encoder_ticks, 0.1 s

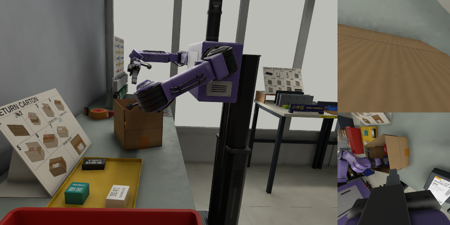R joints 107 90 72 113 -22 -87 27, 421 -286 270, 0 71 -71, 26 -68 -68, 0. L joints 64 22 88 112 -82 -107 -37, 344 -4 63, -1 1 -100, -32 95 1, 49. Torso joints 824. Base. Camera 336 1055 438, -10 -96 -25, -100 8 5
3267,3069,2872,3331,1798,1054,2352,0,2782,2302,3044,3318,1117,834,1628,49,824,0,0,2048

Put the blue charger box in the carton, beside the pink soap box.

3268,3069,2873,3331,1799,1053,2353,0,2736,2298,3030,3285,1044,871,1590,40,824,0,0,2048
